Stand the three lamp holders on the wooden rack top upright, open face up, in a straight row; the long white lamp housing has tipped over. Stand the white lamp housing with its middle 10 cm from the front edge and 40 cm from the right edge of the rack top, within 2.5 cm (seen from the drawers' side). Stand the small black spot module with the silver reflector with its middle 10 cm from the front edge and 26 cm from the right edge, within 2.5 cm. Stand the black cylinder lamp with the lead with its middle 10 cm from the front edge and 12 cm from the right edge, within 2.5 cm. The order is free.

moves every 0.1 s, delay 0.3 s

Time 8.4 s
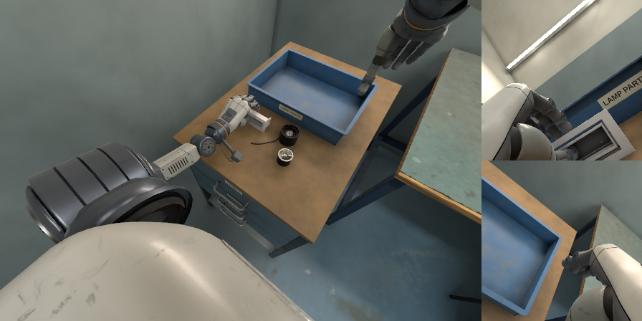C559 R570560338500600500563500577096t515488623i521606624m504606625r487607622l472604602e582519257 L511617370552558562463581455016t515469624i521438625m504438625r488437622l472436610e430597282

Li500505500m500505500r500505500l500506500
Li500506500m500505500r500506500
Lt500497499i500502499m500501499
Lt500491498i500503498m500501499
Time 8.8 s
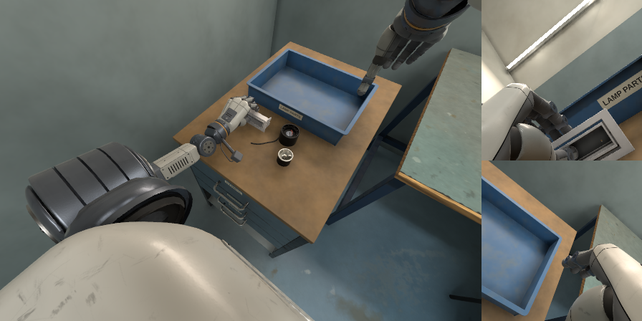C559 R570560338500600500563500577096t515488623i521606624m504606625r487607622l472604602e582519257 L511617370552558562463581455009t515469625i521445626m504445626r488444622l472444610e430597282

Lt501487497i500504498m500502499r500504500l500504500
Lt501486496i499505498m500503499
Li499507498r500503499
L500499500m500503499r501504498
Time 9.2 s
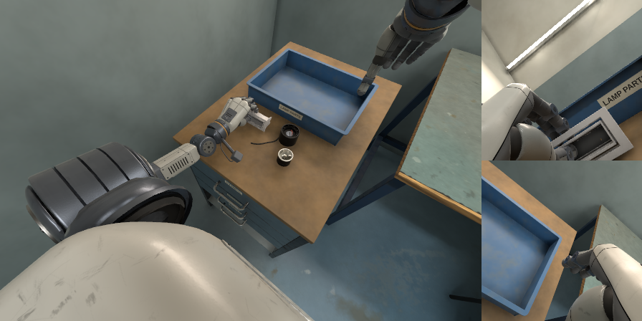C559 R570560338500600500563500577096t515488623i521606624m504606625r487607622l472604602e582519257 L511617370552558562463581455001t515464624i521448625m504447625r487449622l472447610e430597282

L500494500
L500487500i500507497
L500483500m500501499r500501500
L499485500
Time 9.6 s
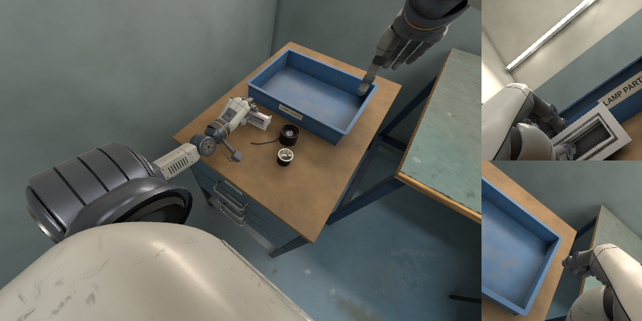C559 R570560338500600500563500577096t515488623i521606624m504606625r487607622l472604602e582519257 L511616370552558562463581455000t516463624i521448625m504449624r487451622l472450610e430597282

L499491500
hold
L500499500
hold
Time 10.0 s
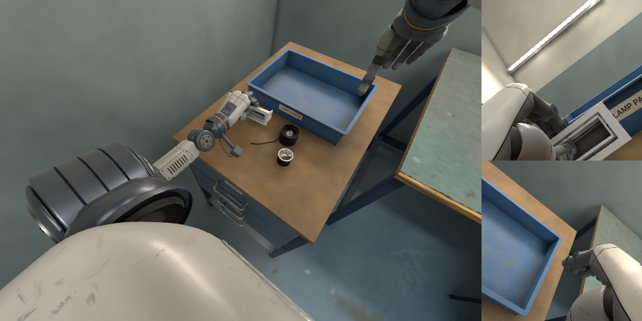C559 R570560338500600500563500577096t515488623i521606624m504606625r487607622l472604602e582519257 L511610370552558562463581455000t516463624i521448625m504449624r487451622l472450610e433600278

L500499500500500501500
L499500499497500503500
L496499497494500505500
L492500493488500510500t500489497r500503499e528515482
L489501491483500514500
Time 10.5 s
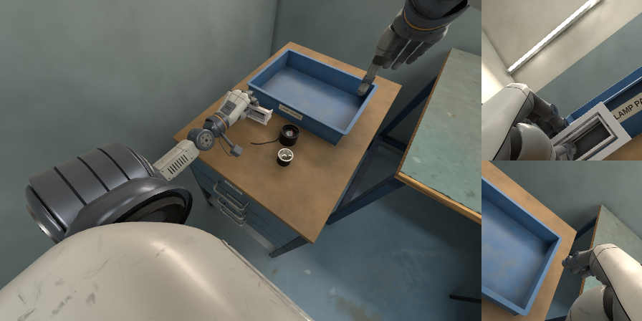C559 R570560338500600500563500577096t515488623i521606624m504606625r487607622l472604602e582519257 L511610370552559562462581455000t516463624i521448625m504449624r487451622l472450610e434600278

L486501491480499516500
L486500490480500517500
L486500490479500517500
L487500490479500517500
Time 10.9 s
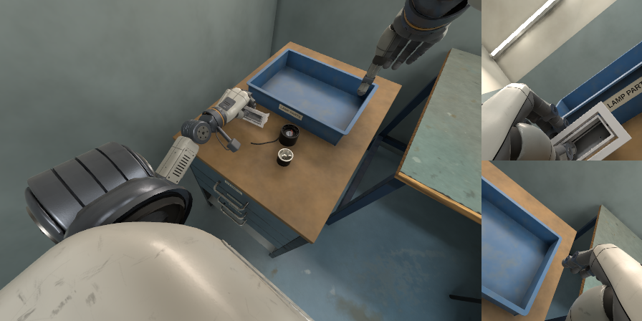C559 R570560338500600500563500577096t515488623i521606624m504606625r487607622l472604602e582519257 L508611367543575551452567443000t516463624i521448625m504449624r487452622l472450610e444606271

L487501490479500518500
L487503490479500518500
L486504489478500518500
L485505488478500517500
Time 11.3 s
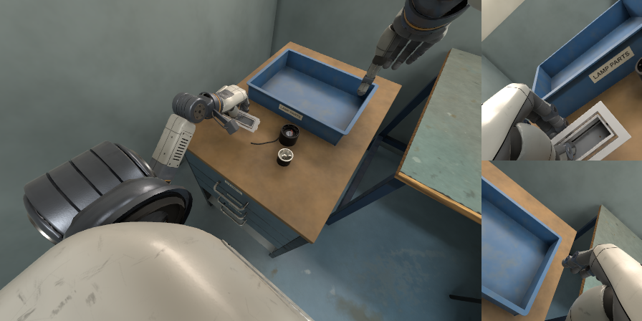C559 R570560338500600500563500577096t515488623i521606624m504606625r487607622l472604602e582519257 L501611361521594525440533427000t516463624i521448625m504449624r487452622l472450610e445604281

L483507487479500517500
L482509486481500516500e496486521
L485513488486500511500t499489496i499508497m500501500e489487513
L490515492492500507500e486489505
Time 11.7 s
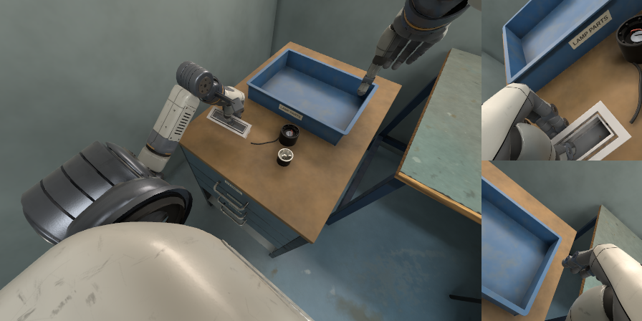C559 R570560338500600500563500577096t515488623i521606624m504606625r487607622l472604602e582519257 L493613355492599490438488423000t516463624i521448625m504449624r487452622l472450610e443597299

L495514495496500503500e489493501
L499510499t499492497i499506497e493496500
L501507501t500497499i500502499m501500500r500501500e497498500
L502503502500501500500t501501500i500498500m500499500r500499500l500499500
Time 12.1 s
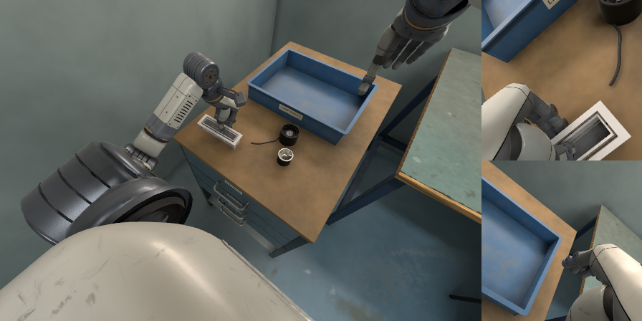C560 R570560338500600500563500577096t515488623i521606624m504606625r487607622l472604602e582519257 L486618350478594473442465427000t515463624i521448625m504449624r487452622l472450610e439592303

L502501502t501502500i501495501m500496500r500496500l500496500
L502500503500500500500t501504500i500493501m499494500r500494500l499495500
L502500503t500510500i500488501m500488501r499483500l500481501
L502498502t500510500m500489501r500485500l500484500
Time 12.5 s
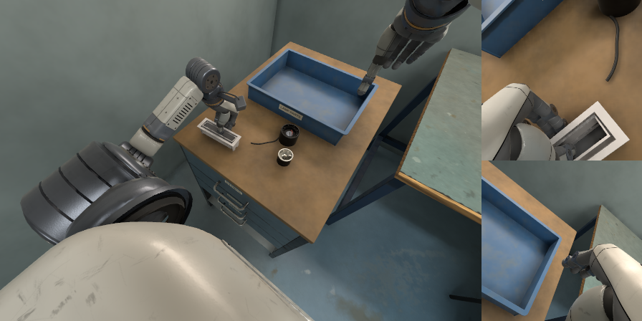C559 R570560338500600500563500577096t515488623i521606624m504606625r487607622l472604602e582519257 L487621350478593472441464427002t515465624i521448624m504449624r487451622l472450610e438591303

L502493501t499509500i500493500l501489499
L501487501t500502500r501496499l501497499
L500480500t500499500e495488511
L500475500t500497500e489480515
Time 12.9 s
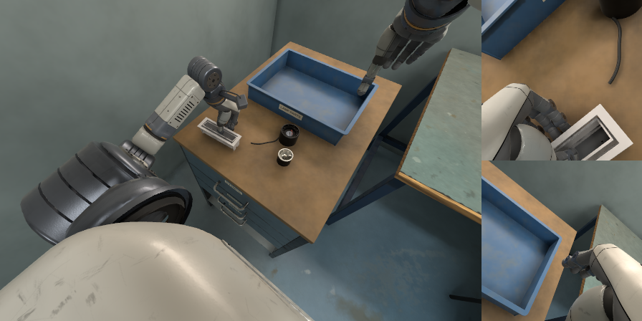C559 R570560338500600500563500577096t515488623i521606624m504606625r487607622l472604602e582519257 L487620351478593472442464427020t515473624i521437625m504438625r486437622l471435610e439591304

L500477500t500496500e490480513
L500483500t500497500e494486509
L500492500
hold
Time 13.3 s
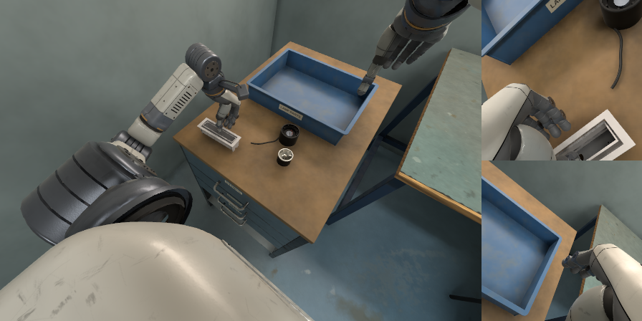C559 R570560338500600500563500577096t515488623i521606624m504606625r487607622l472604602e582519257 L488611351477593472442464427024t515474624i521435625m504435625r487434621l472432609e436584310

hold
hold
L501493499500503499500e496492504
L505487498501507498500e492485507
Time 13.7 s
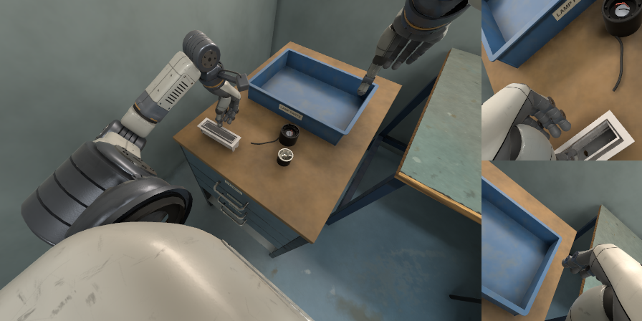C559 R570560338500600500563500577096t515488623i521606624m504606625r487607622l472604602e582519257 L488608351478593472442464427022t515472624i521435625m504435625r487433621l472432609e435583311

L514489492502514496500e492484507
L523495486502520494500t500506500i500493500m500493500r500494500l500494500e498492504
L529499483501523493500t500518500i500482500m500485500r500484500l500482500e506502503
L533503481501524492500t500523500i500477500m500479500r500478500l499480500
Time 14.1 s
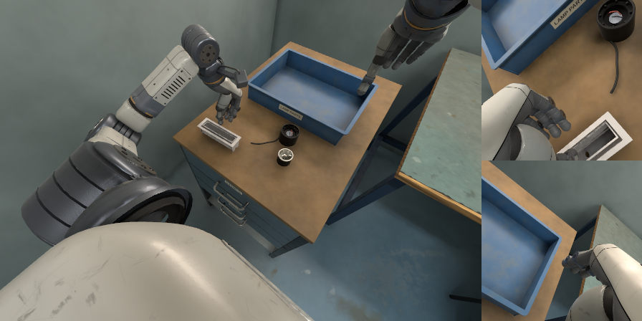C559 R570560338500600500563500577096t515488623i521606624m504606625r487607622l472604602e582519257 L489604350477594475436466431022t515472624i521435625m504435625r487433621l472432609e434579312

L534504480502525491500m500483500l501486499
L533504481503525491500m500489500
L534504481502525492500l501497499
L534504481502525492500
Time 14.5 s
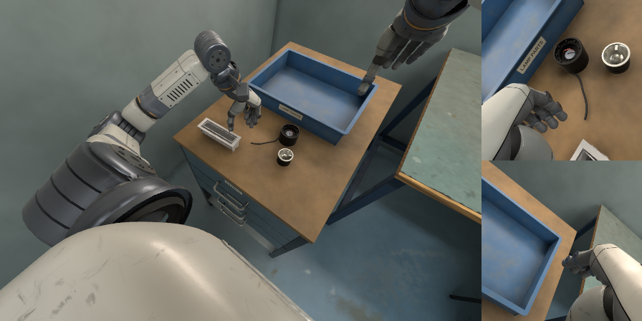C559 R570560338500600500563500577096t515488623i521606624m504606625r487607622l472604602e582519257 L504605342481597486410477462063t515492624i521413625m504415625r487413621l472412609e437580314

L533504481502525492500
L532504482502524491500
L532505482502524492500
L530507484502522493500
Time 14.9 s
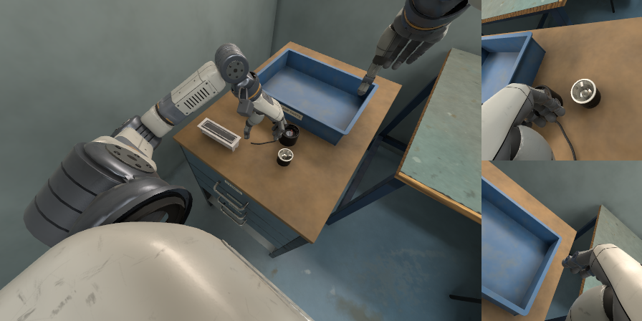C560 R570560338500600500563500577096t515488623i521606624m504606625r487607622l472604602e582519257 L517607335488599494401488493070t515496624i521411625m504411625r487411621l472409608e443583315

L523509487501516494500
L515509491501510496500
L507506496
hold
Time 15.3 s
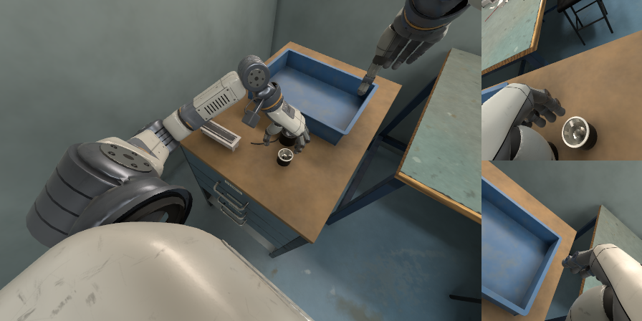C559 R570560338500600500563500577096t515488623i521606624m504606625r487607622l472604602e582519257 L531609329498600499404498526070t515496624i521411625m504410625r487411621l472409608e452587315

L500500500500500500500
hold
L500501500
L499506500
L499511500
L499515499
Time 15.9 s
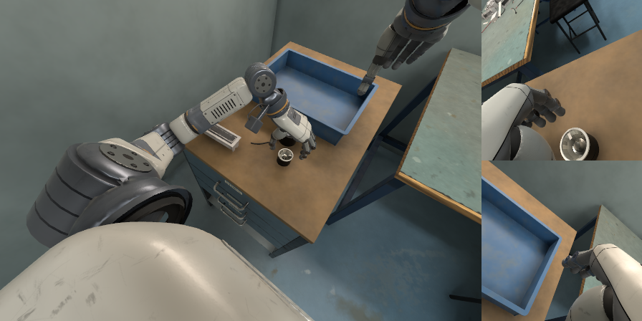C559 R570560338500600500563500577096t515488623i521606624m504606625r487607622l472604602e582519257 L534611327500600500405500532070t515496624i521411625m504410625r487411621l472409608e455589315

L499517499
L499515499
L500511499
L500506500
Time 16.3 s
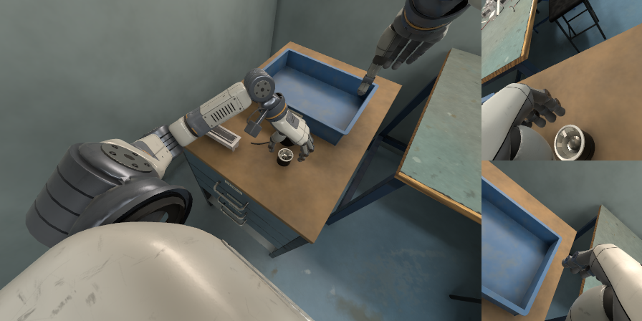C559 R570560338500600500563500577096t515488623i521606624m504606625r487607622l472604602e582519257 L533616327500600500405500532070t515496624i521411625m504410625r487411621l472409608e454590313

hold
hold
Lt500493500i500506500m500506500r500506500l500506501
Lt500487500i500512500m500512500r500513500l500513501
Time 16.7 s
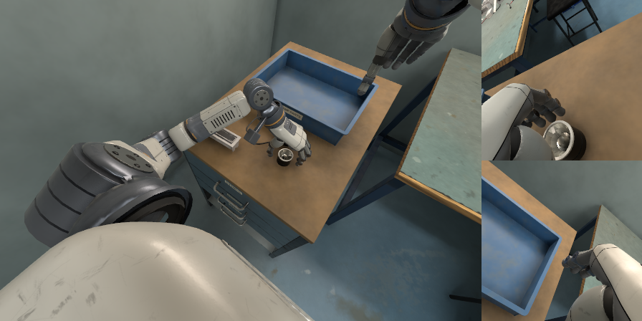C559 R570560338500600500563500577096t515488623i521606624m504606625r487607622l472604602e582519257 L533620327500600500405500532070t515496624i521411625m504410625r487411621l472409608e453591312

Lt500487500i500512500m500512500l500512500
Lt500489500i500512500m500512500r500512500l500510499
Lt500490500i500512500m500512500r500512500l500510500
Lt500491500i500507500m500507500r500505500l500505500
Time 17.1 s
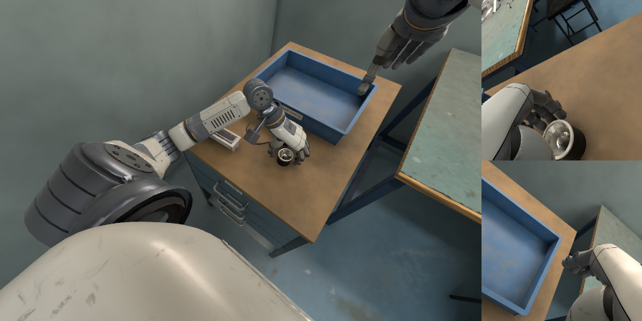C559 R570560338500600500563500577096t515488623i521606624m504606625r487607622l472604602e582519257 L533621327500600500405500532049t515485624i521421625m504420626r487421621l473420610e453591312

Lt500501500i500501500m500500499r500504500l500505500
Lt500494499i500502499m500501499
Lt501487497i500506498m501503498
Lt501483496i500508498m501504499
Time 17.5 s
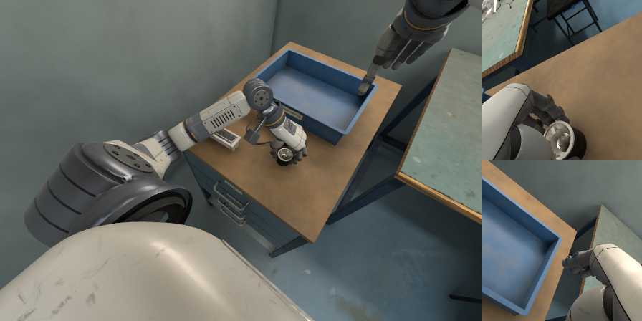C559 R570560338500600500563500577096t515488623i521606624m504606625r487607622l472604602e582519257 L533620327500600500405500532039t515482625i521427626m504427626r487431621l473429609e453591312

L500499500m500505499
L500493500t501484496i499511498m500508498r500503500l500502500
L500486500t501485497
L500482500
L500483500t501484497
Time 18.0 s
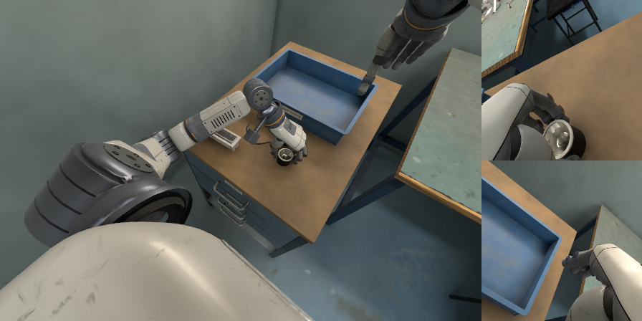C559 R570560338500600500563500577096t515488623i521606624m504606625r487607622l472604602e582519257 L533620327500600500405500532037t515479624i522427625m504426626r487432621l472430609e453591312

L500490500
L500496500
hold
hold
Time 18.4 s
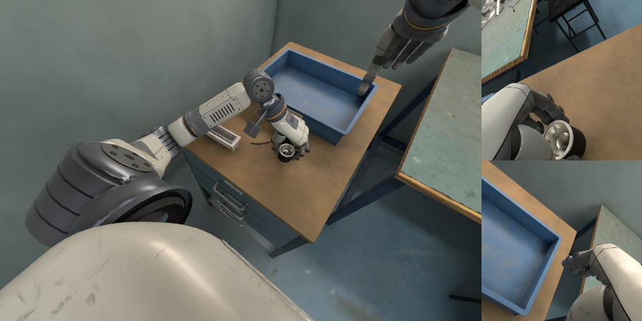C559 R570560338500600500563500577096t515488623i521606624m504606625r487607622l472604602e582519257 L533614327500600500405500532036t515479624i521428625m504427625r487434621l472432609e454589314

L494501500
L485501499e487501494
L473502498
L465503498
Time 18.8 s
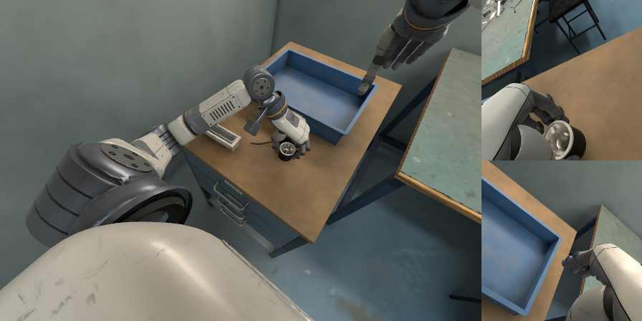C559 R570560338500600500563500577096t515488623i521606624m504606625r487607622l472604602e582519257 L533613327500600500405500532036t515480624i521428625m504428625r487434621l472432609e454589314

L460505498
L461508498
L472512499
L485515499
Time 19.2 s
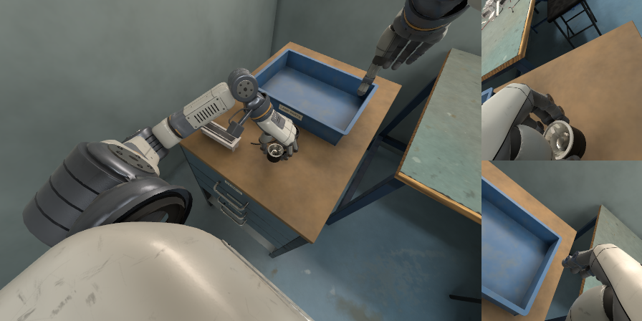C559 R570560338500600500563500577096t515488623i521606624m504606625r487607622l472604602e582519257 L520614326500600500405500532036t515480624i521428625m504428625r487434621l472432609e439587309

L494513499
L498509500t501487498i500507499m500505499
L500505500t500496500i500502500m500502500
Lt500501500i500499500m500499500r500499500l500499500
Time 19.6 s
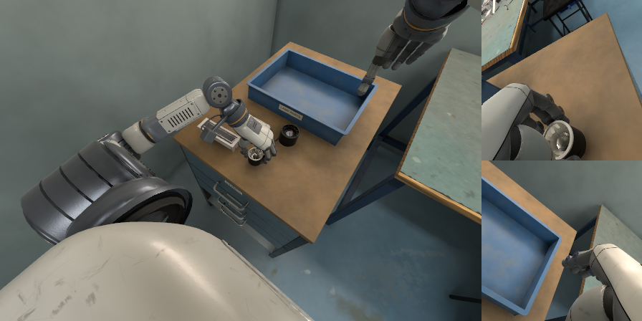C559 R570560338500600500563500577096t515488623i521606624m504606625r487607622l472604602e582519257 L510619325500600500405500532036t515480624i521428625m504428625r487434621l472432609e432585305

Lt500503500i500497500m500497500r500496500l500496500
Lt500505500i500495500m500495500r500494500l500494500
Lt500511500i500488500m500488500r500485500l500483500
Lt500509500i500490500m500491500l501487500
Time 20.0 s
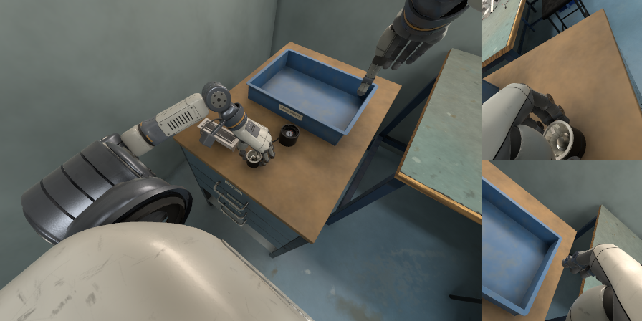C559 R570560338500600500563500577096t515488623i521606624m504606625r487607622l472604602e582519257 L510621325500600500405500533040t515482624i521427625m504426626r487433621l472431609e431585305

Lt500505500i500494500r500488500
Ll500496500
hold
hold
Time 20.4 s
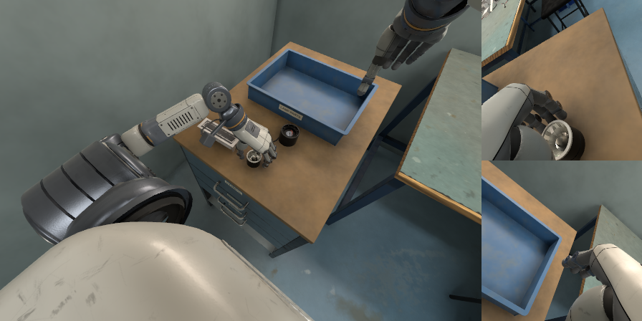C559 R570560338500600500563500577096t515488623i521606624m504606625r487607622l472604602e582519257 L510621325500600500405500533059t515491624i521416626m504416626r487420621l473416609e431586304

hold
L500493500
L501484501500501500500t500506500i500494500m501494500r500494500l501498500
L505472504500504500500t500511500i500488500m501488500r500488500l500492498
L511466508500507500500e520497520
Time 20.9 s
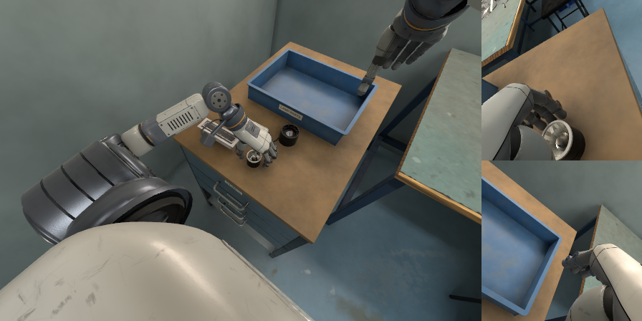C559 R570560338500600500563500577096t515488623i521606624m504606625r487607622l472604602e582519257 L510621325500600500405500532060t515491624i521416626m503416626r487416621l472413609e431585305

L523474516500512500500l500493497e540503525
L536487523500517500500e556502529
L542494527500520500500l500497499e563495528
L543497527500521500500
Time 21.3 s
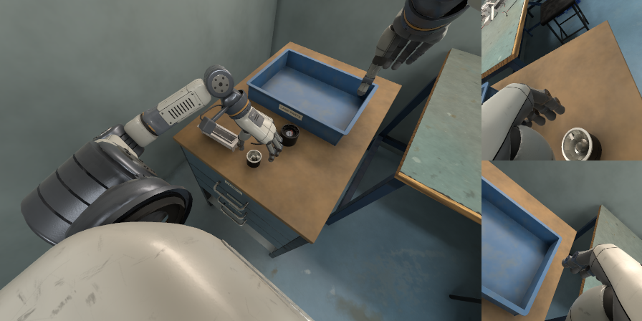C559 R570560338500600500563500577096t515488623i521606624m504606625r487607622l472604602e582519257 L513609328500600500408500539081t515501625i521405626m504405626r487405622l472406608e441584313

L540499526501519500500
L536502524501516500500
L527505518501511500500
L517507511501506499500
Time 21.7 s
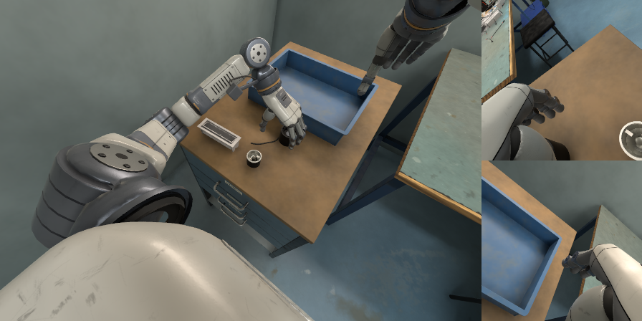C560 R570560338500600500563500577096t515488623i521606624m504606625r487607622l472604602e582519257 L531607339500600499424500565083t515502624i521404626m504404626r487404622l473403606e468580323

L506506506501502499500
hold
L500501501500500500500
L500500500
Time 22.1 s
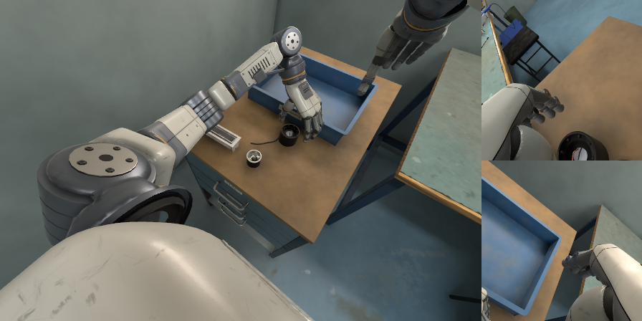C559 R570560338500600500563500577096t515488623i521606624m504606625r487607622l472604602e582519257 L541608345499600500434500575083t515502624i521404626m504404626r487404622l473403606e479575325

hold
L499500500
L495503503
L492507505
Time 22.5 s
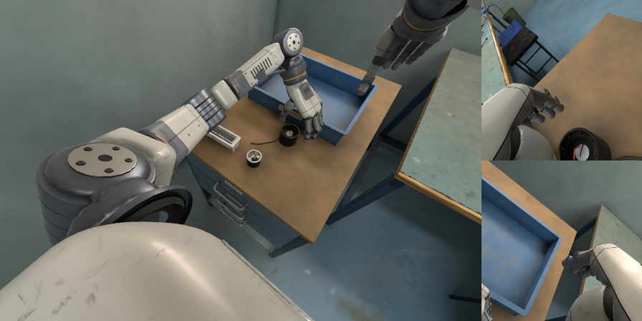C559 R570560338500600500563500577096t515488623i521606624m504606625r487607622l472604602e582519257 L541609346500600500434500575083t515502624i521404626m504404626r487404622l473403606e480575325

L493514504
L497519502
L499518500
L500513500
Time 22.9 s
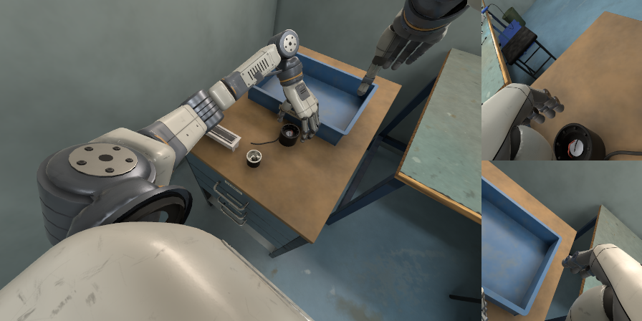C559 R570560338500600500563500577096t515488623i521606624m504606625r487607622l472604602e582519257 L539612347500600500434500575083t515502624i521404626m504404626r487404622l473403606e478576325

L500507500
hold
hold
Lt500494500i500505500m500505500r500506500l500504502
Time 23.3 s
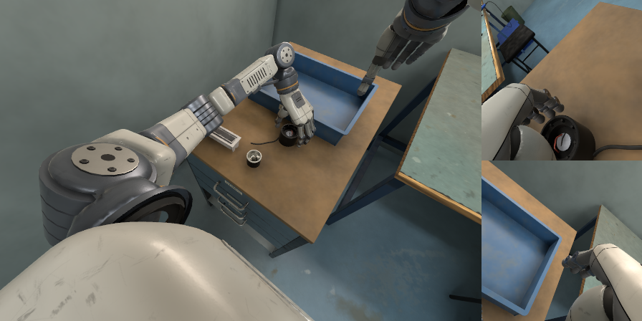C559 R570560338500600500563500577096t515488623i521606624m504606625r487607622l472604602e582519257 L538618347500600500434500575083t515502624i521404626m504404626r487404622l473403606e478577324

Lt500488500i500511500m500511500r500512500l500509503
Li500511500m500512500r500512500l500509503
Lt500489500i500511500m500512500r500512500l500511501
Lt500490500i500511500m500512500r500512500l500513500
Lt500490500i500511500m500510500r500505500
